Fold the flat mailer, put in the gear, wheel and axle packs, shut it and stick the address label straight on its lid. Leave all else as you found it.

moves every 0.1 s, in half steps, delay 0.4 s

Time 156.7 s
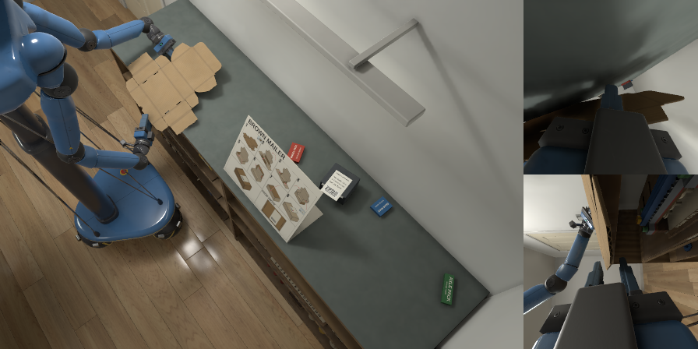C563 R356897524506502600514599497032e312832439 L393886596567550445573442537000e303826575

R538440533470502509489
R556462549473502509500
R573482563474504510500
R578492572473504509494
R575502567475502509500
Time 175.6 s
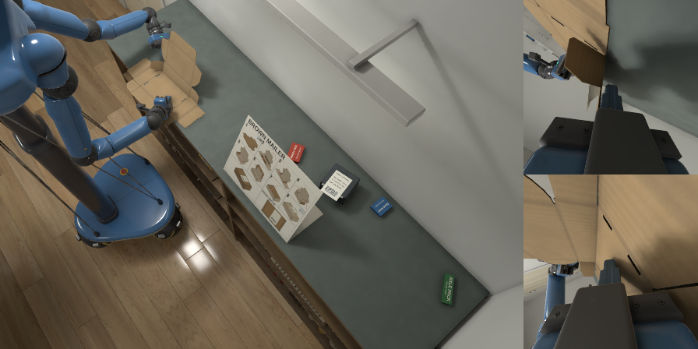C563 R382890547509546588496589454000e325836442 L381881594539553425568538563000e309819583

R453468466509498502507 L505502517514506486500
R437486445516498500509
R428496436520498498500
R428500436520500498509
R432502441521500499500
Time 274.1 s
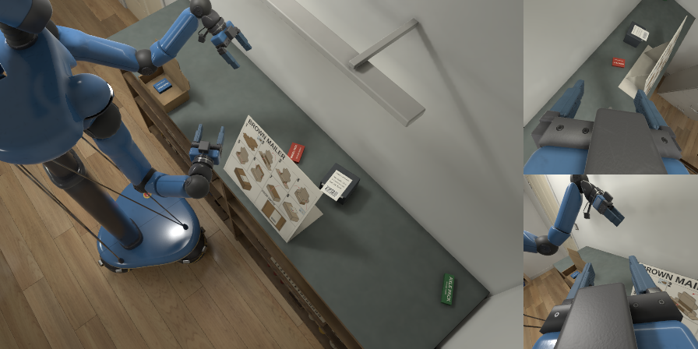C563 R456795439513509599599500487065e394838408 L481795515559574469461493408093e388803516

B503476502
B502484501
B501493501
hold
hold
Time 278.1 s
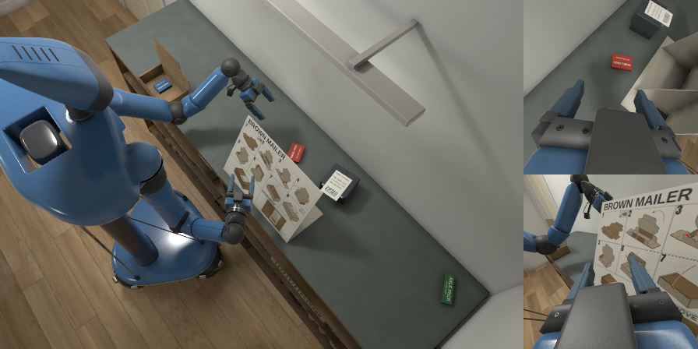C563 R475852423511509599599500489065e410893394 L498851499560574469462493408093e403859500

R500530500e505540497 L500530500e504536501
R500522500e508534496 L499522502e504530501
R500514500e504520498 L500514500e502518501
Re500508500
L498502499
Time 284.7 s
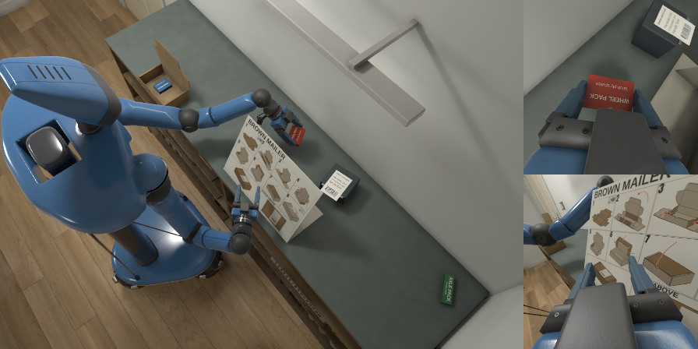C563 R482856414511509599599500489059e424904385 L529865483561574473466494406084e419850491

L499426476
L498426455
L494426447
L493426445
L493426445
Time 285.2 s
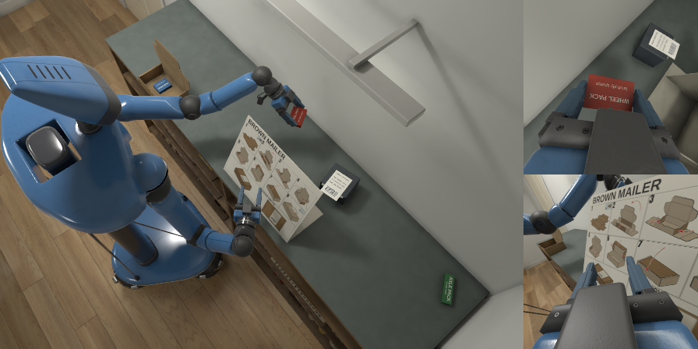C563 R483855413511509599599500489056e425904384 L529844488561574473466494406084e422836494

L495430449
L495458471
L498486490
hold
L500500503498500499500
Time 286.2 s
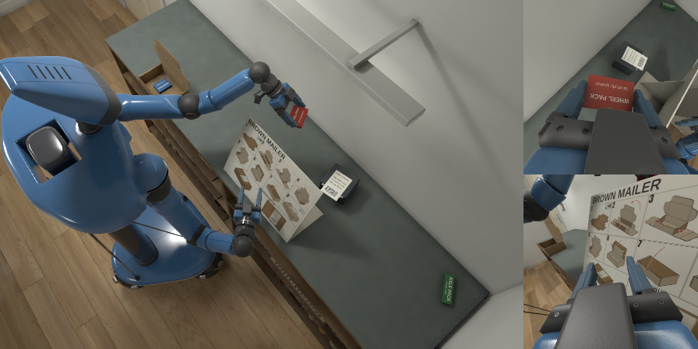C563 R483855413511509599599500489056e425904384 L528823472562574473466494406084e425824485

hold
hold
hold
B500499500
B500495500
B500489500
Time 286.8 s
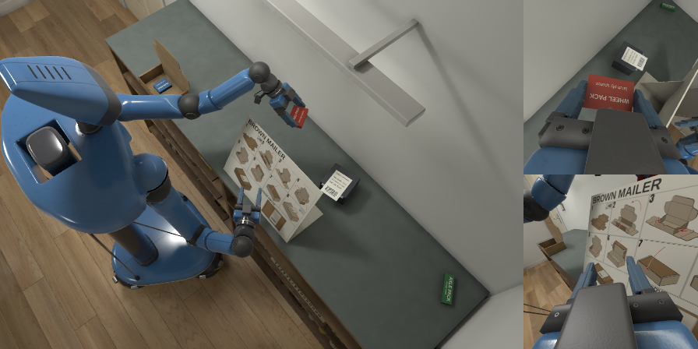C563 R482855413511509599599500489056e425904384 L528823472562574473466494406084e425824485

B501482500
B501477500
B501472500
R501500498 B501467500
B501463500
B501459501
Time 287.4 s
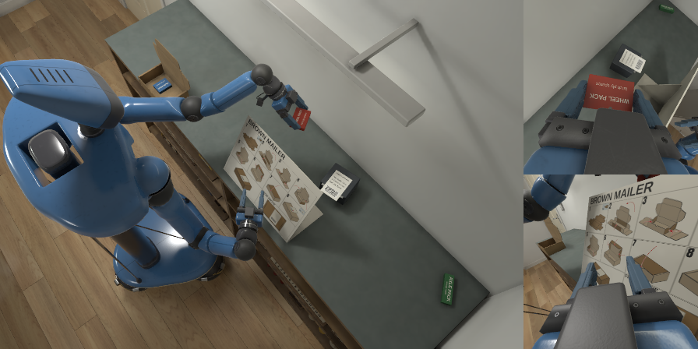C563 R487855408511509599599500489056e430904379 L532822467562574473466494406084e430824480

B501455501
B501451500
B501448500
B501446500
B502445500
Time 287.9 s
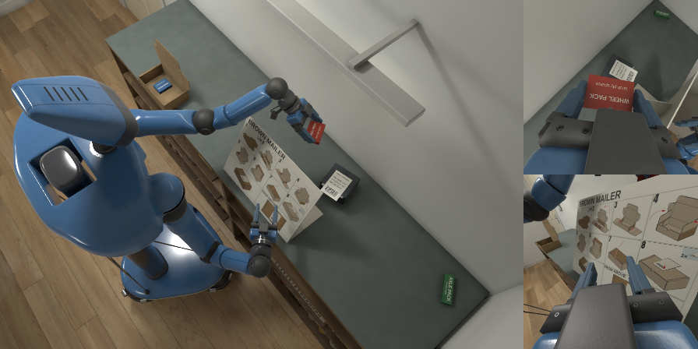C563 R501855392511509599599500489056e444904362 L546823451562574473466494406084e444824463

B502444500
B502443501
B501443501
B501443500
B501444500
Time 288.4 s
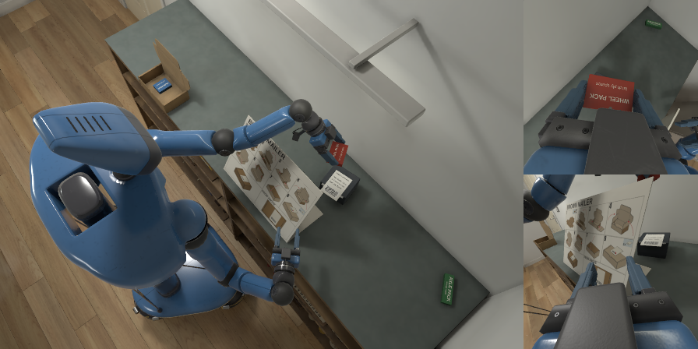C563 R521855368511509599599500489056e463904339 L566823427562574473466494406084e463824440

B502446500
B502449500
B502452500
B501455500
B501459500
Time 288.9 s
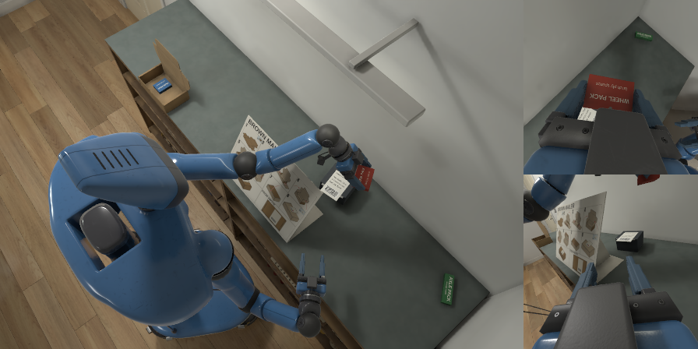C563 R541855344511509599599500489056e484904315 L586823403562574473467494406084e484824416

B501463500
B501467500
B500472500
B500478501
B501483501
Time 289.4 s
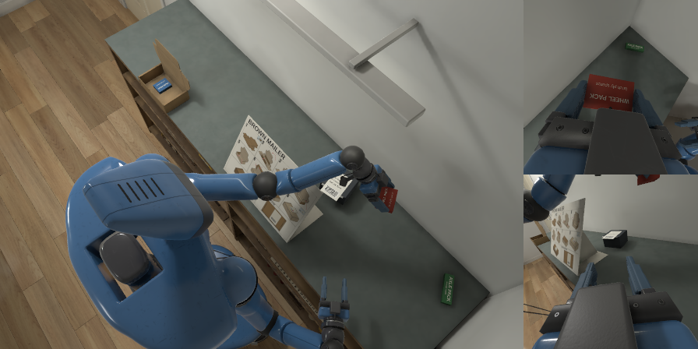C563 R557855325511509599599500489056e499904297 L602823385562574473467494406084e499824398

B501489500
B500495499
hold
L496498502
hold
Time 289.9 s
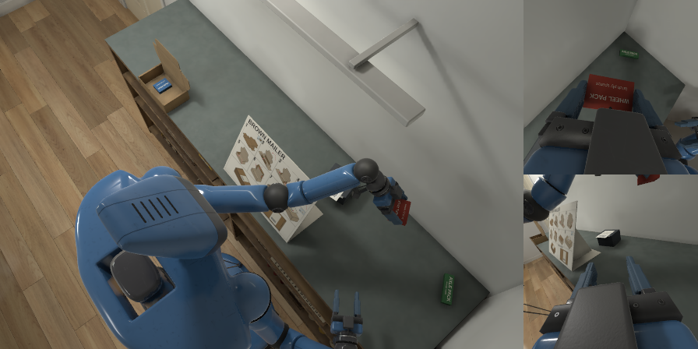C563 R565855317511509599599500489056e507904288 L610823376562574473467494406084e507824389

hold
hold
R546498501492502501500
R590496501483504502500
R606496504480504502500
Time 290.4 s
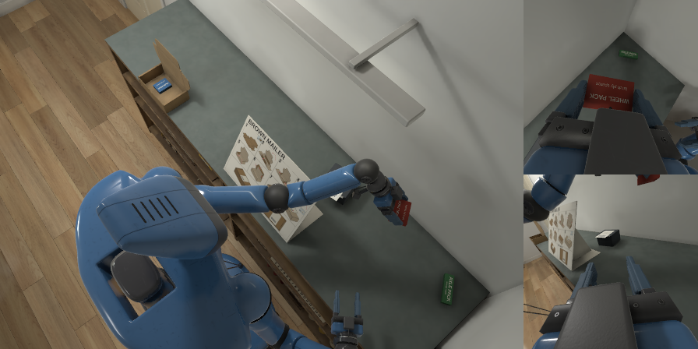C563 R564855317511509599599500489056e507904288 L609823376562574473467494406084e507824389

R607496502480506502500
R607496502480506502500
R604496502477506502500
R604498502477506502500
R602502501476508501500
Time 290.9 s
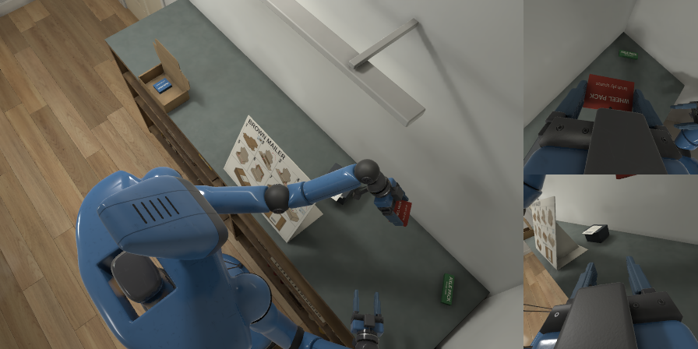C563 R586854317513523597599500487056e525896283 L610823376562574473467494406084e507824389

R597512502472508503500
R591522502466510503500
R587528501463510504500
R584532501463510504500
R584532501462510502500
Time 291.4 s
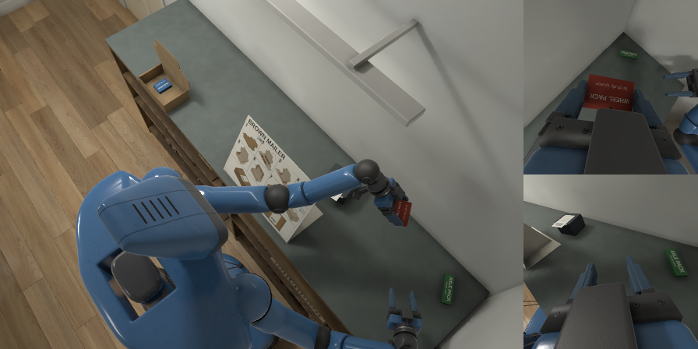C563 R614855318517544588598499482056e546881283 L610823376562574473467494406084e507824389

R584532501462510502500
R584534501461510504500
R584534501461510504500
R584532501462510502500
R580530500463510501500
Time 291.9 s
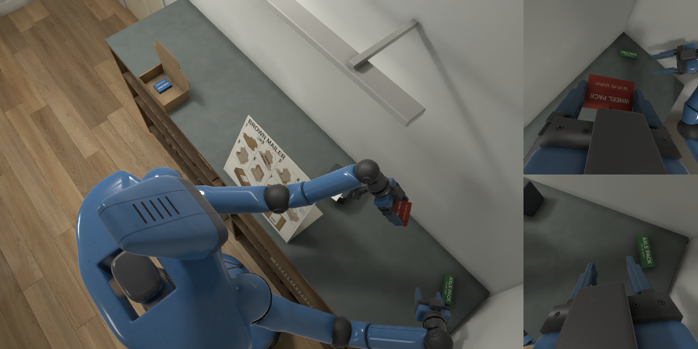C563 R638864318521571567597495475056e560866289 L610823376562574473467494406084e507824389

R547518500476506501500
R514504499
hold
hold
R511530514
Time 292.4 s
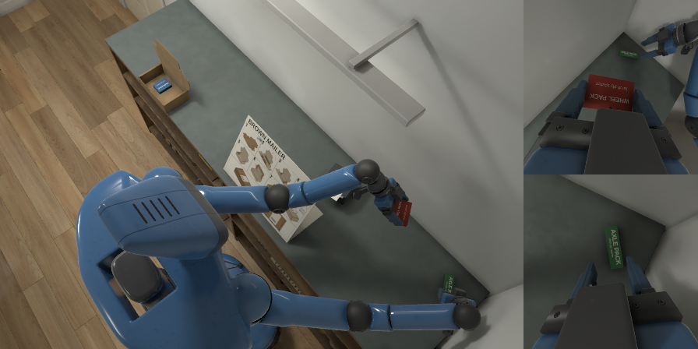C563 R658872319521589540595490471056e570847298 L610823376562574473467494406084e507824389

R523560532
R525566533
R520556529
R514544521
R509532515
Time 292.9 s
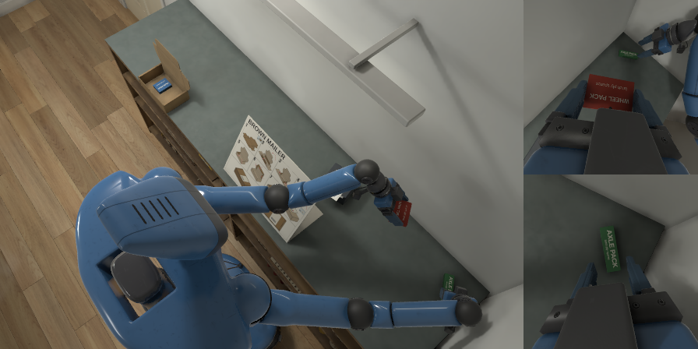C563 R660879322522589539595490470056e570846300 L609823376562574473467494406084e507824389

R504516508
hold
hold
R500500500500500500497
hold
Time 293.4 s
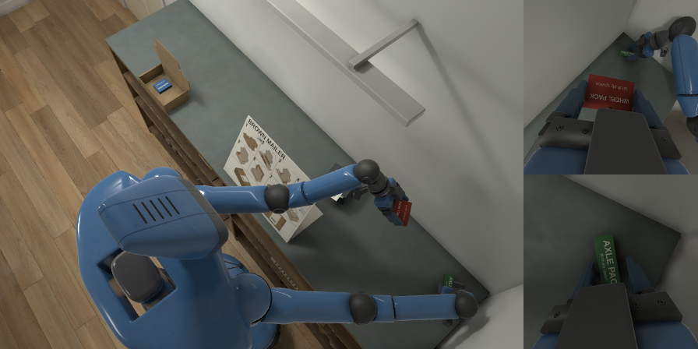C563 R664890327522589539595490470056e571842302 L610823376562574473467494406084e507824389

hold
R498498499500500500497
R498498499500500500497
R500498500500500500497
R499498502500500500497
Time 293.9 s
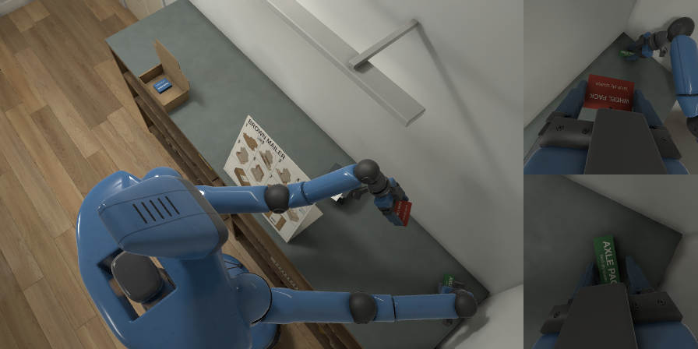C563 R664890327522589539595490470053e571842302 L610823376562574473467494406084e507824389

R499500502500500500497
R498500499500500500497
R500498500498500499497
R500498500500500500497
R500498500500500500497
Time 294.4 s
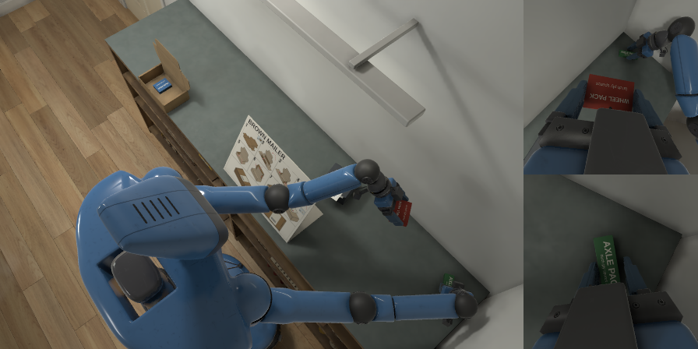C563 R664890327522589539595490470045e571842303 L610823376562574473467494406084e507824389

R498498499500500500497
R497500500500500500497
R500500500501500498497
R500500500500500500497
hold
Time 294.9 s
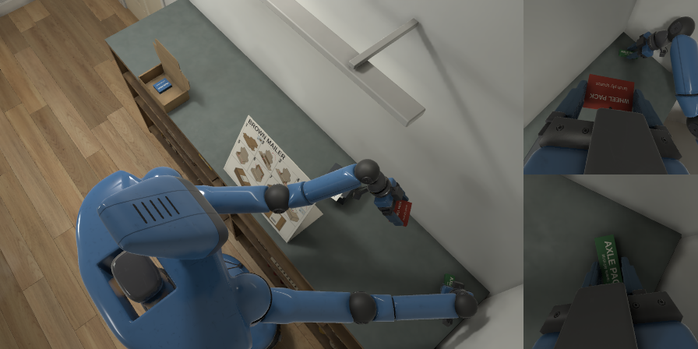C563 R664890327522590539595490470038e571842303 L610823376562574473467494406084e507824389

R500498500500500500497
hold
R500500500500500500497
R500494500
R500464500
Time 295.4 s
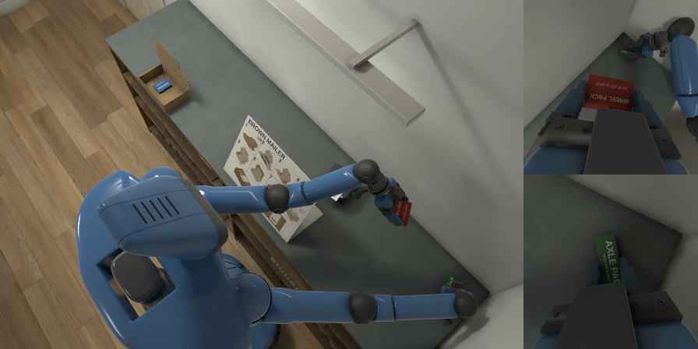C563 R664890327522589539595490470034e571843303 L610823376562574473467494406084e507824389

R500438500
R497452500
hold
hold
hold
hold
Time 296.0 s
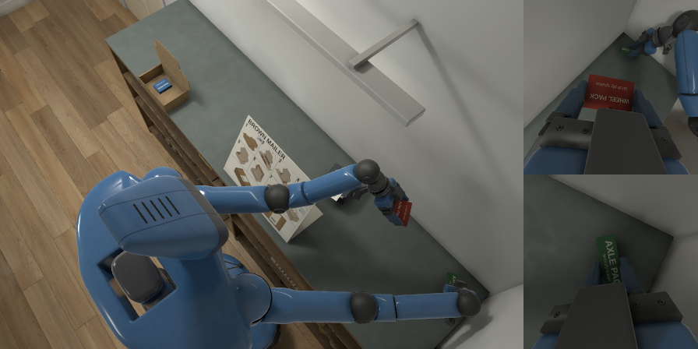C563 R664882327522589539595490470034e572840303 L610823376562574473467494406084e507824389

R500496500
R498492499
R498490499e498496499 Le500500500
R500488500e498490499 Le497498500
R500484500e499484502 Le497498500
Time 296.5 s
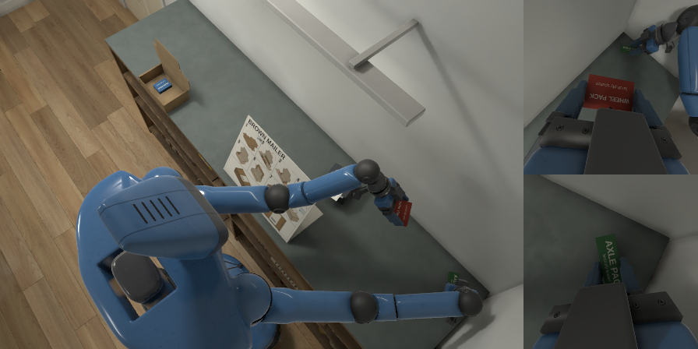C563 R664881327522589539595490470034e572840303 L610823376562574473467494406084e507824389

R499482502e497482500 Le497500500
R497480500e497480500 Le497498500
R498476499e500478500 Le497498500
R500472500e500474500 L500502500e497498500
R500470500e500472500 Le496496499
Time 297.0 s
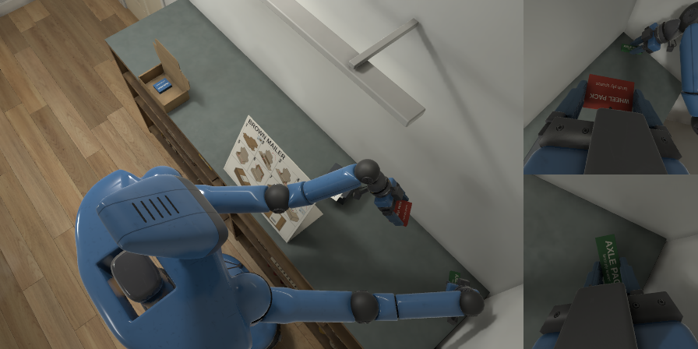C563 R664878327522589539595490470034e572837303 L610823376562574473467494406084e507823389

R500468500e500470500 Le494492501
R498466499e498470499 L497500500e494494501
R498464499e500468500 Le494494501
R500462500e500466500 Le494492501
R500460500e500466500 Le494492501
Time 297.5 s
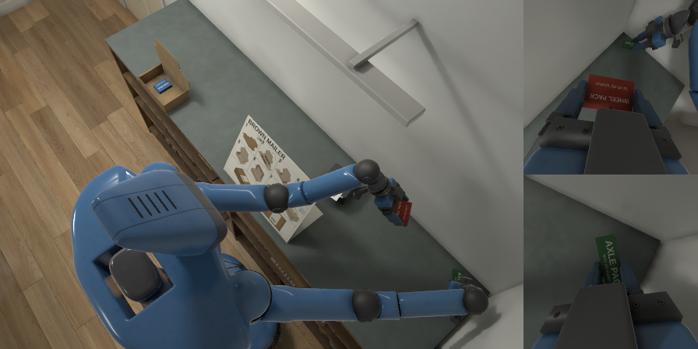C563 R664870327522589539595490470034e572829303 L610823376562574473467494406084e506822389

R499464502e500468500 Le493490499
R499466502e499468502 Le493488499
R500462500e500466500 Le493488499
R498466499e500468500 Le493488499
R498464499e498466499 Le493486499
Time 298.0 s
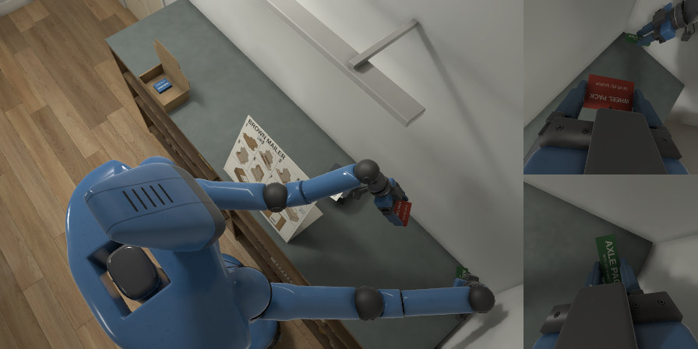C563 R664860327522589539595490470034e572820303 L610823376562574473467494406084e504820389

R500464500e500464500 Le493484499
R500462500e500464500 Le493486499
R500462500e500466500 Le493486499
R500466500e500468500 Le493486499
R500468500e498470499 Le493484499
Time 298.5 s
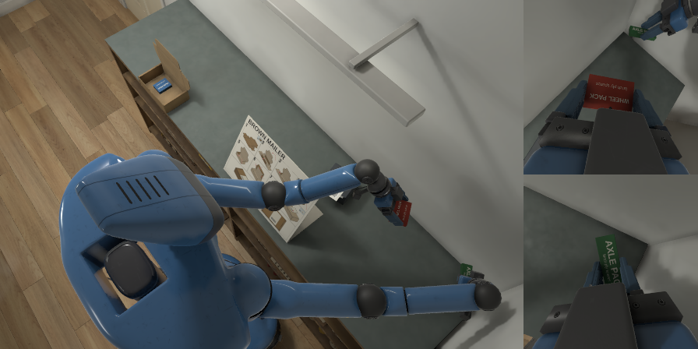C563 R664850327522589539595490470034e572810303 L610823376562574473466494406084e502816389

R498468499e497470500 Le493484499
R498466499e498468499 Le493482499
R500462500e500464500 Le493482499
R499464502e500466500 Le493482499
R499464502e499466502 Le493480499
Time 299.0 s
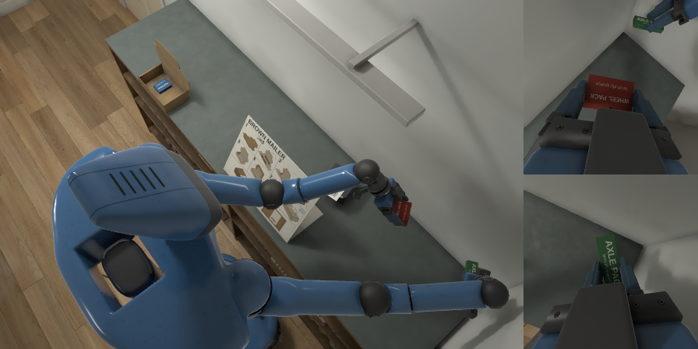C563 R664841327522589539595490470034e572801303 L610823376562574473467494406084e500812389

R500464500e500464500 Le493478499
R500462500e500464500 Le493480499
R498464499e500468500 Le493478499
R498464499e498466499 Le493478499
R498464499e500466500 Le493476499
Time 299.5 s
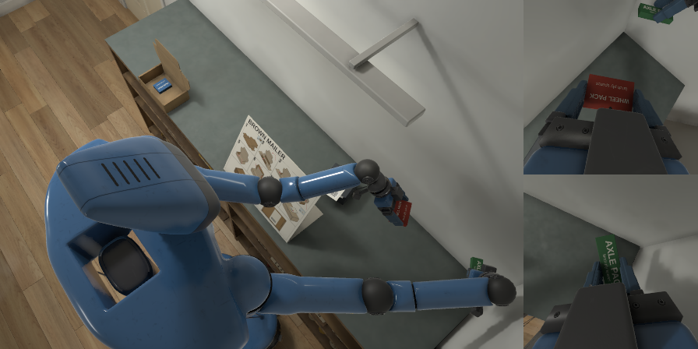C563 R664831327522589539595490470034e572790303 L610823376562574473466494406084e498807388

R500464500e500466500 Le493476499
R500468500e500468500 Le493476499
R499470502e499468502 L500498500e493476499
R499474502e497472500 Le494476501
R500478500e500476500 Le496480499
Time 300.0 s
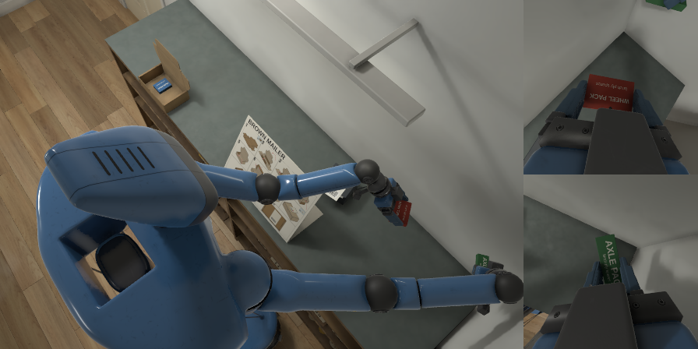C563 R664821327522589539595490470034e572781302 L610823376562574473466494406084e496801388

R498480499e500480500 Le496484499
R498480499e500484500 L498496499e496488499
R500484500e500488500 Le497490500
R500488500e498488499
R500490500
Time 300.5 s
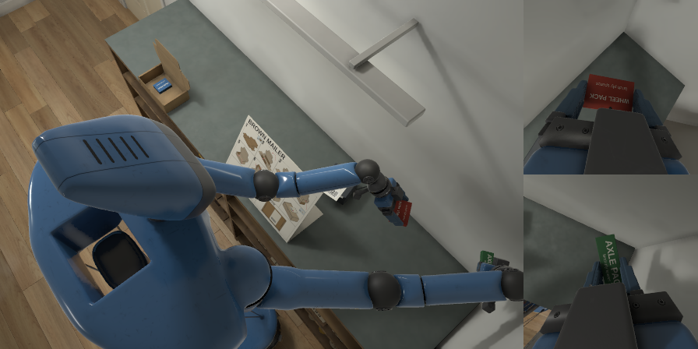C563 R664815327522589539595490470034e572773303 L610823376562574473467494406084e495795388

hold
hold
hold
B500501500
B500504500
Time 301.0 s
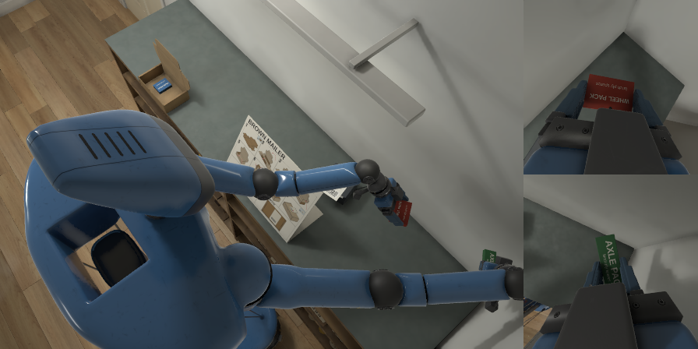C563 R664811327522589539595490470034e572770303 L610823376562574473466494406084e495794388

B499508500
B499514500
B498519500
B498525500
B498530500
B497535499
